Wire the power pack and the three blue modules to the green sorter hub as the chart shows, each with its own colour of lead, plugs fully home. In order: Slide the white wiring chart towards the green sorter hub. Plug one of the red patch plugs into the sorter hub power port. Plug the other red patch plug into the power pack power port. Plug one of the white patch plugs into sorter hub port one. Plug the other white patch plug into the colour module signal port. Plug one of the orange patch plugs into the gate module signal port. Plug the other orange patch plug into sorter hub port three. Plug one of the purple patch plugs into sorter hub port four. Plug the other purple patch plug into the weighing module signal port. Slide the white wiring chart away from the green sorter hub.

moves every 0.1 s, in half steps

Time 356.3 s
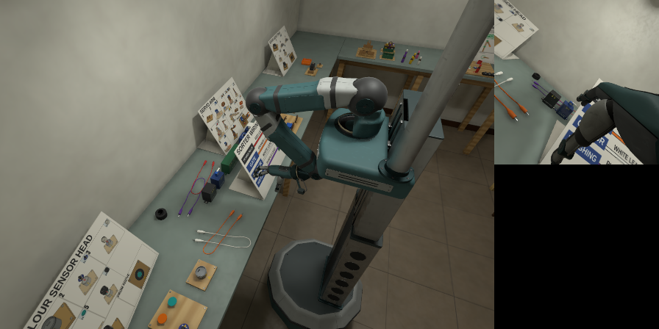C544 R520724448454588514419452534096t515488623i521606624m504606625e511627456

hold
Rm500498500
Ri498500500m500481499
Ri496500500m500456485
Ri495500500m501445462
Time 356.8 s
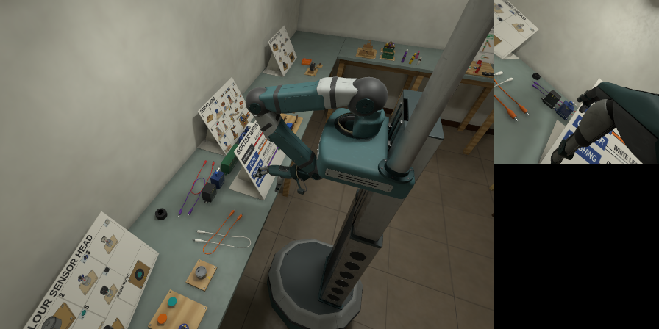C544 R520724448454588514419453534085t515488623i518605624m504572617e511627456

Rm502460457
Ri498500500m502483469
Rm501496487
Rm500499494
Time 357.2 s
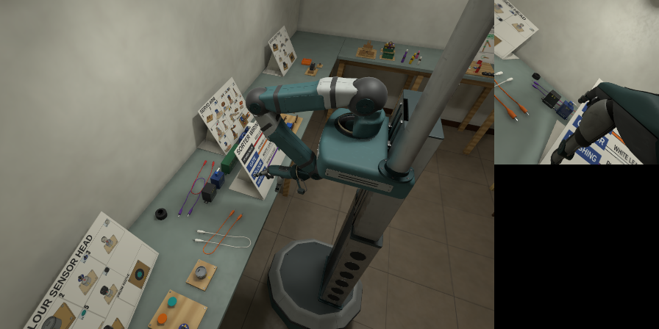C544 R520724448454588514419453534072t515488623i516605624m506544578e511627456

Rt500501500i500499500m500500496
R494490508500502497500t500512501i500489501
R486474521500504494500t500514501i500488501
R474452540500508492500t500513499i499485495
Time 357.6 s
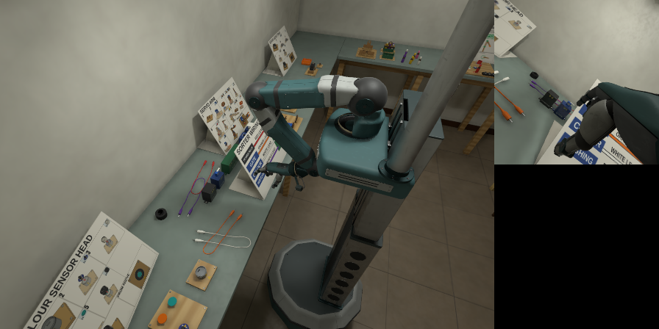C544 R519720451457589515418455536054t515500624i516593625m506544575e510623458

R465434556499512487500t500511493i500486488
R457420569498514486500t500513485i500487483
R454412574499512484500t500510485i501490488
R454408577498510483500t501511489i501492494
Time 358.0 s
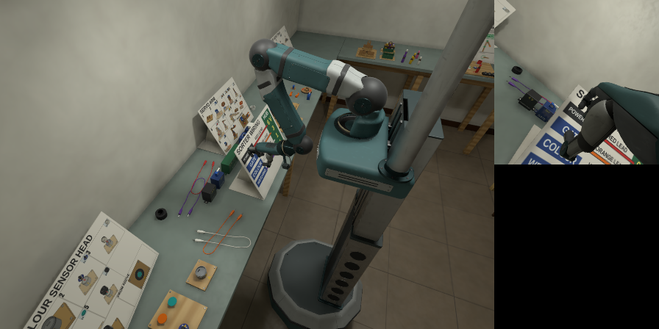C544 R510703466469593518417464543030t516515610i516576608m506544575e514591466

R455410578497510481500t501504495i501497499
R456418583496508477500t500502498i500497500
R459430589494506473500t500500499i500499500
R470450592492504467500t500506499i501494498m500500498
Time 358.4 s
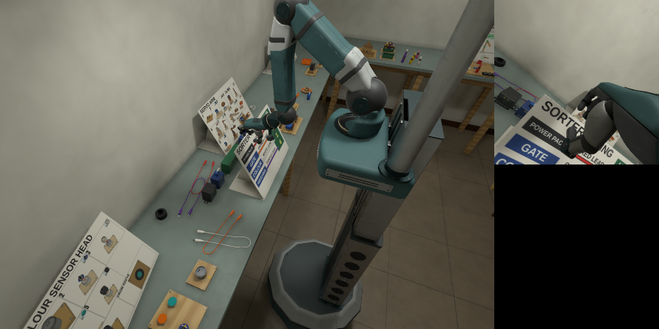C544 R501687483486598516415480549024t516519606i517572608m506544575e531556465

R480472594488502460500t500504500i500499500m500500499
R488494591485500457500t500505499i501494498m500500498
R495508590484496455500t501500500i500502501m500500501
R504518585481492455500
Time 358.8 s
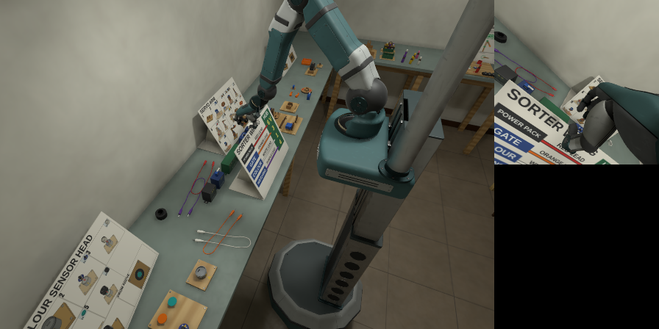C544 R500687502517598505413513548018t517523606i517569607m506544574e541548467

R507522582478490458500
R510522577478490461500
R513524569478488466500
R514520555482488474500
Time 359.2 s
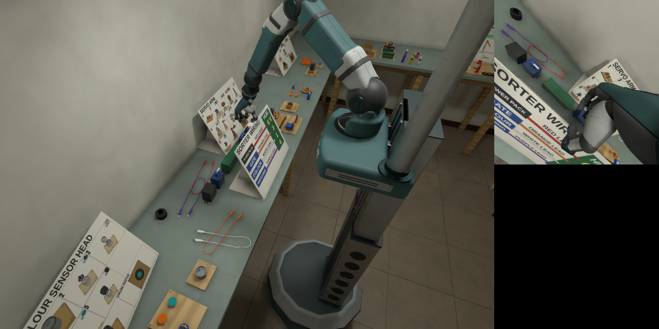C544 R503691516543590492417543537020t517522606i517571608m506544574e540557477

R511514539487490482500
R507508520492494491500
R504504507
hold
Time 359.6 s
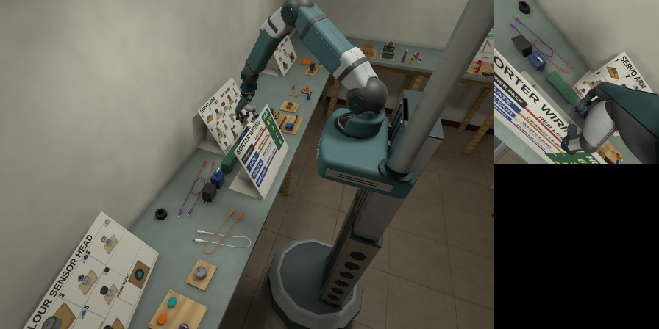C544 R504693520549587490419549531020t517522606i517571608m506544574e539562481

hold
hold
R509518498
R519534494500502500500
R523544493500504500500
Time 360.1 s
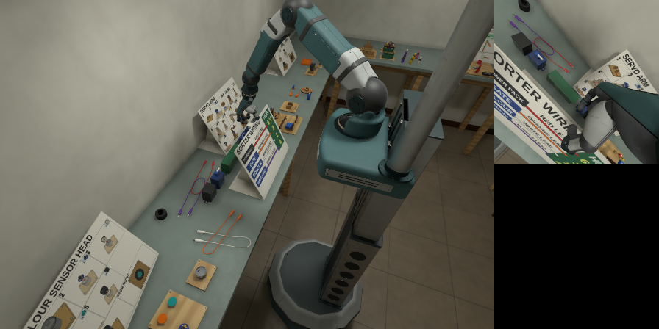C544 R506696520549587489419549532020t517522606i517571608m506544574e539564482

R523544493500504500500
R522540494
R519532497500502500500
R511518498
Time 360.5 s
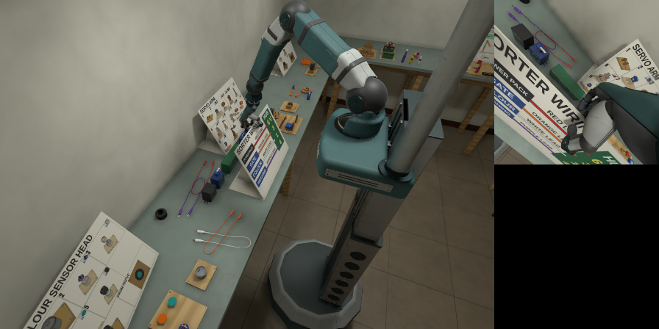C544 R510705519549587488420549534020t517522606i517571608m506544574e538568485

hold
hold
Rm500499500
Rt500504500i500495500
hold
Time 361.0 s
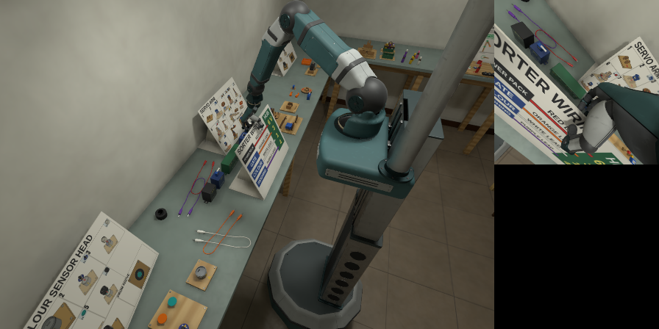C544 R511705518549587488420550534019t517523606i517570608m506543574e538569485

Rt500504500i500495500
Rt500503500i500495500
Ri500495500
Rt500502500i500495500
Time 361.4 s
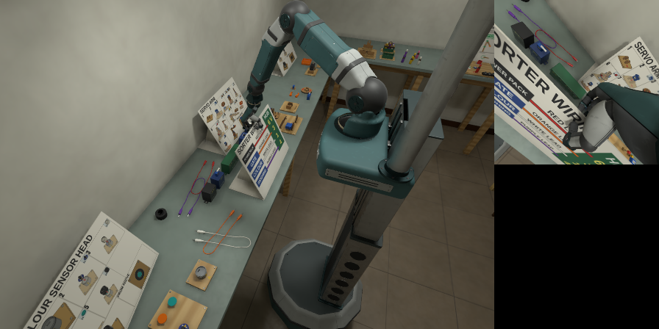C544 R511705518549587488420550534011t517528606i518564608m506543574e538569485

Rt501503500i501495500
Rt501503500i501495500
Rt500504500i500495500
Rt499498500i500495500
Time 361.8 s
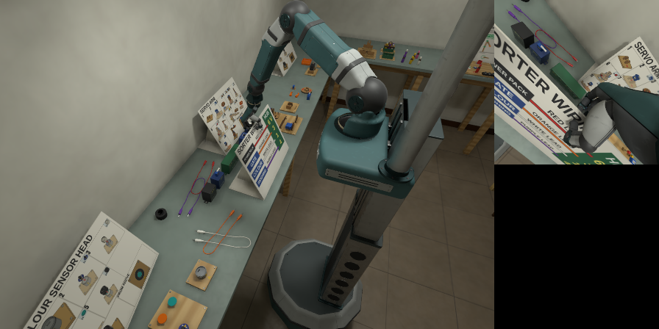C544 R511705518549587488420550534005t518530606i518558608m506543574e538569485

Rt500498500i501495500
Rt500498500i501495500
R500500500t500503499i500498498
Rt501512496i501492494m500500498
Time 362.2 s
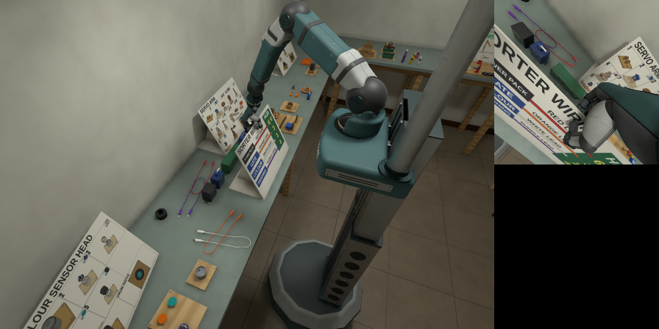C544 R511705518549587488420550534004t517529606i519553608m506543574e538569485

Rt502519491i503486489m500500497
Rt503523488i504484488m500500497
Rt503521487i503487491m500500497
Rt503523486i503485490m500500497
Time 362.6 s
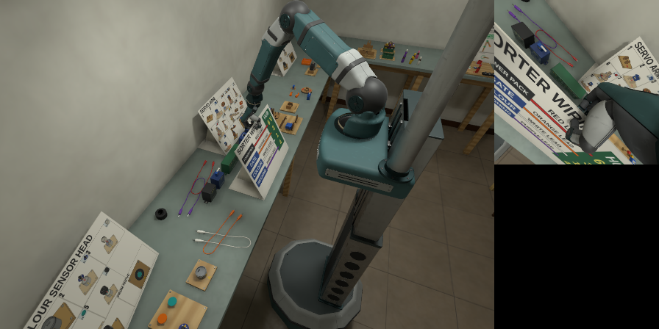C544 R511705518549586488420550533000t518534607i520548604m506545572e538569485

Ri504484489m500500497
Rt503522485i504484488m500500497
Rt503522484m500500497
hold
Rm500500497
R503502497
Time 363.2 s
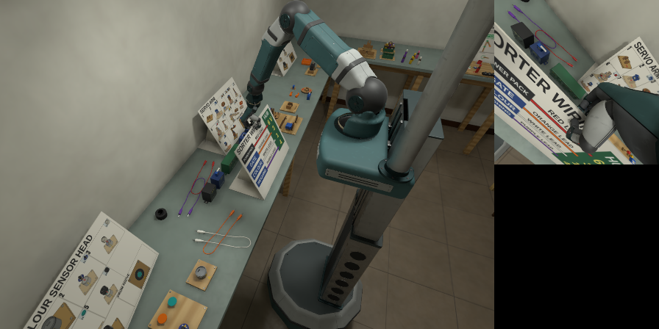C544 R510705518549587488420550534000t517535607i520548605m506547568e538569485

R518502490
R534502480
R542502475
R545502473
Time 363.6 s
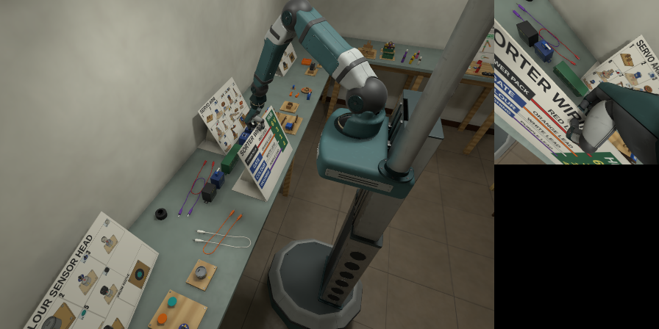C544 R516705515549586488420550534000t517535607i520548605m506547567e540566485

R545502473503498500500
R547502474
R547502474
R545502473
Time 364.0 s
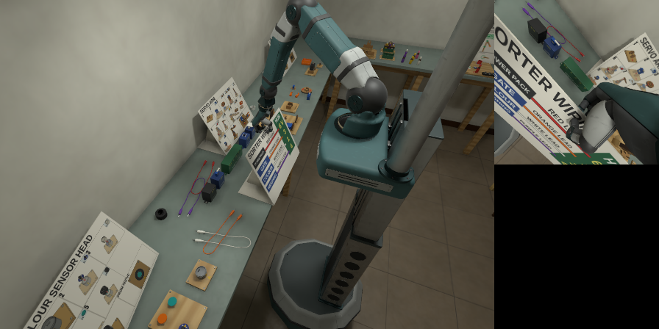C544 R525705510549587489420549534000t518535607i520548605m506547567e543562485

R542502475
R538504479
R525504489500502500500
R512504495
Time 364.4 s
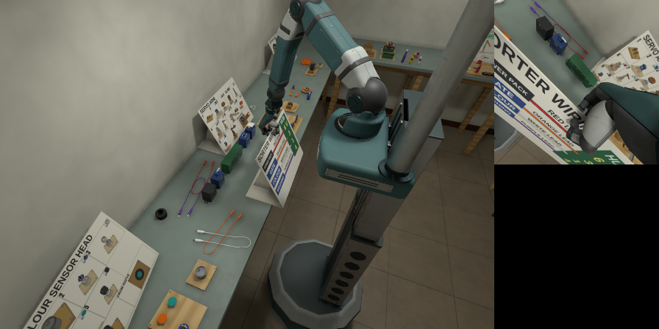C544 R532705506549587490420549534000t517535607i520548605m506547567e546560485

hold
Rm500499498
Rt502517489i503487491m500500499
Rt501506497i501495497
Rt500499500i500501500m500500501
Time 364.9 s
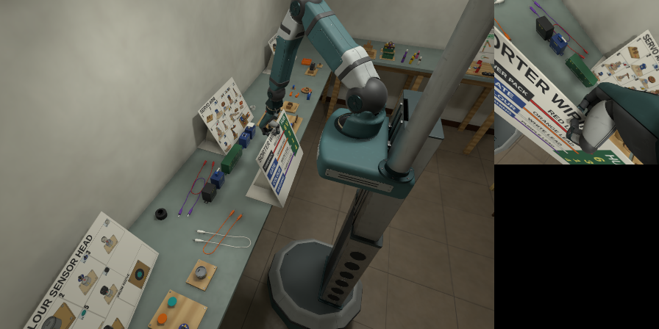C544 R532705506549587489420549534000t517534607i520548605m506547566e546560485

Rt500497500i499503501m500500501
Rt500494501i499505501
Rt499489498i497518501m500497503
Rt499489499i498516501m500498503
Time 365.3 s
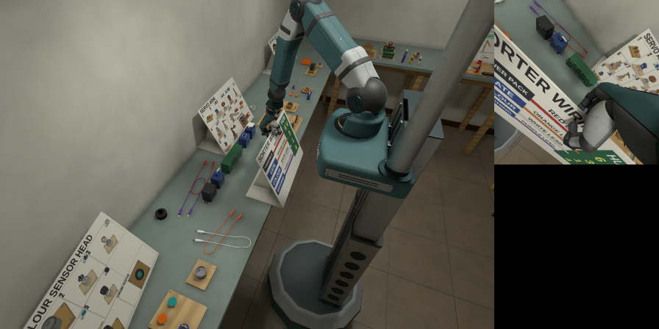C544 R533705506549587489420549534013t517525607i518560606m506546569e546561485

Rt500497499i498511501m500497506
R497498500t500502500i499504501m500498506
R491484502500498500500t501504500m500498506
R483468505500496500500
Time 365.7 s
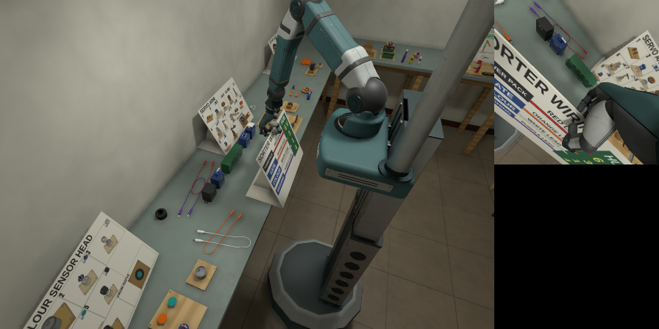C544 R531703506549586490420550534015t517525606i517568607m506543576e546560485

R474456504500494500500t500501500m499500500
R471450504500494500500m500500499
R474456504500496500500
R480468505500498500500m500500499
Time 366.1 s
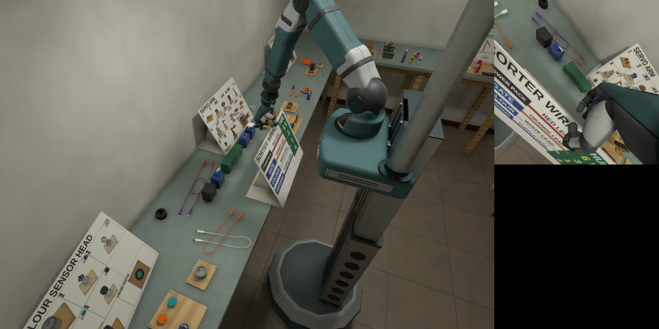C544 R526694507549587492419549531014t517526606i517568607m506543576e547553479

R489482502500498500500
Rm500501499
hold
hold
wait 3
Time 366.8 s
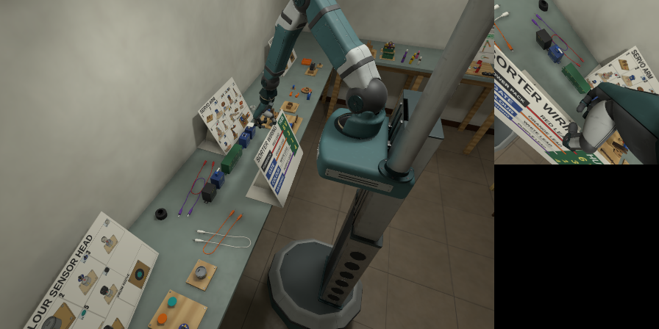C544 R525692507549587492418549530014t517526606i517568607m506544574e547552478

R483506493499498499500
R464512490497496500500
R441516488494492497500
R427518491493490495500
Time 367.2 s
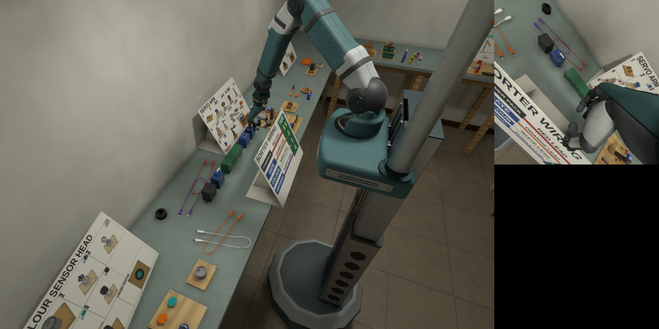C544 R516695505551585492418552525015t517526606i517568607m506544574e542555477

R434536487494492497500
R447558483496498498500
R457572479497502500500
R463574480499504501500
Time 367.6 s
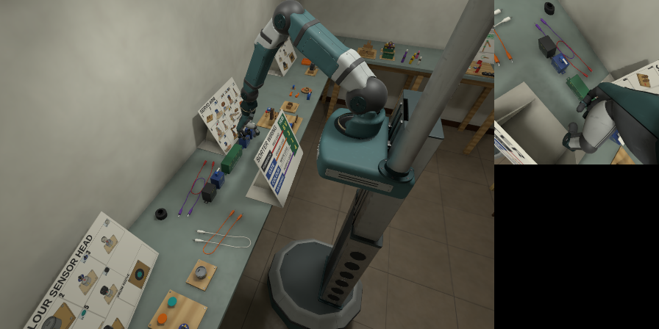C544 R505707502553584490419554523015t517526606i517568607m506544574e532567478

R471558483
R481538488500502500500
R490520492
hold
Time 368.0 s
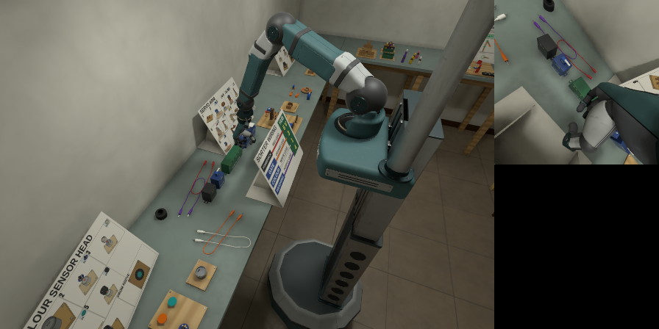C544 R502715500553584489419554523015t517526606i517568607m506544574e527575478

hold
hold
B503500500
B513500501
B528500503
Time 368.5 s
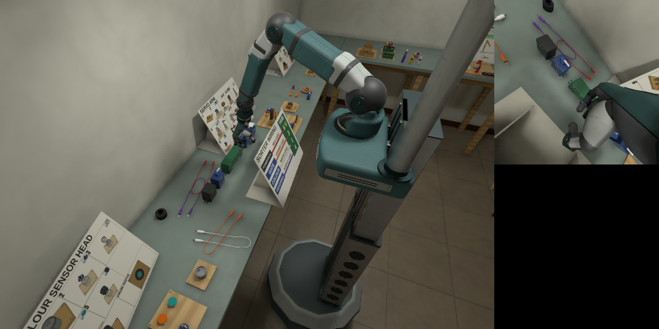C544 R500714500553584489419554524015t517526606i517568607m506544574e525575479

R494502503500500500500 B542500505
B552500506
B558500507
B561501507
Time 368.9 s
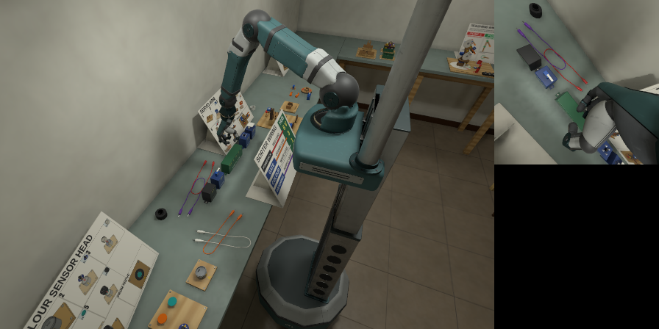C544 R479714506553584490419554522015t517526606i517568607m506544574e505575485

B560501507
B554500505
B545500504
B534500504
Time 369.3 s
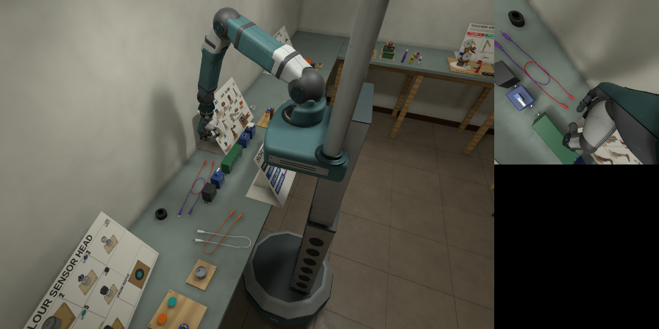C544 R456715513553584491418554521015t517526606i517568607m506544574e483575492

B520500503
hold
R504498499
hold
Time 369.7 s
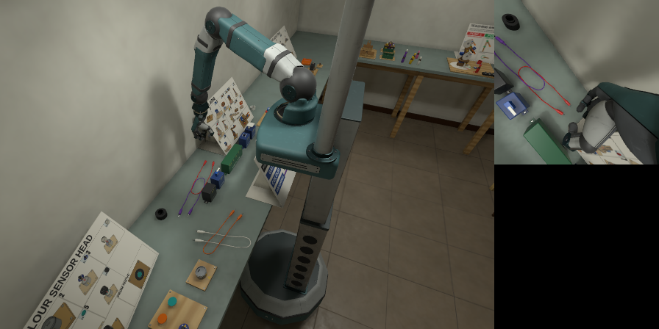C544 R451714514553584491418554521015t517526606i517568607m506544574e478575493

hold
hold
hold
hold
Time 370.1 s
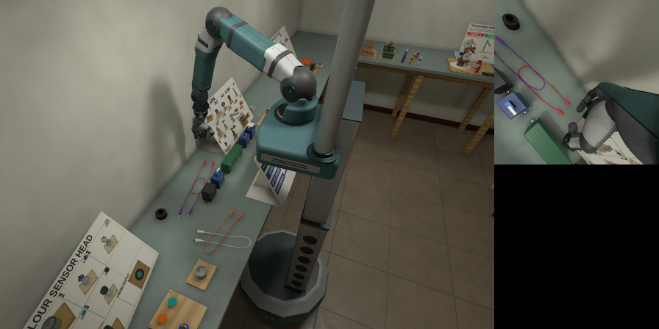C544 R451714514553584491418554521015t517526606i517568607m506544574e478575493

R500516503504504505500
R495538509507510512500
R493564516513518518500
R492582522515522524500
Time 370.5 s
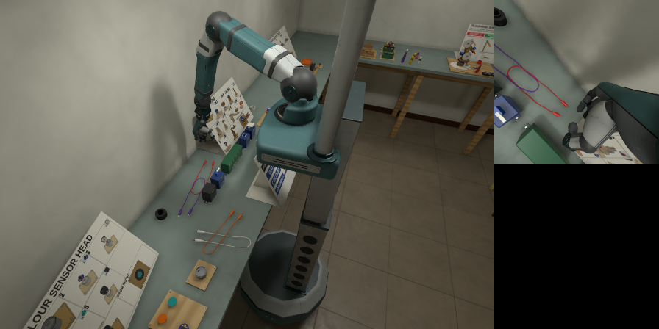C544 R450722516546588492416546529015t517526606i517568607m506544574e477580495

R494592524517524530500
R492596525518524531500
R492594522517522533500
R493586519514520530500
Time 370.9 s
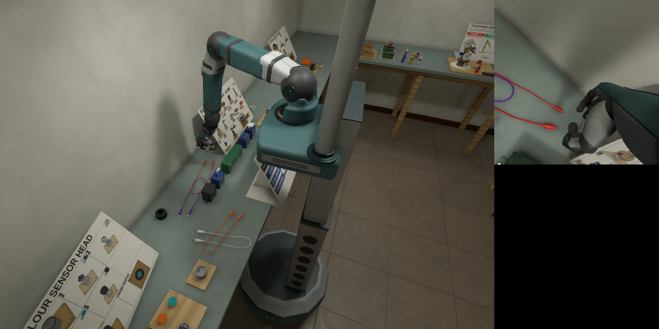C544 R448742521525597496415524548015t517526606i517568607m506544574e476598500

R494566515512516524500
R498544510508510516500
R499522506505506509500
hold
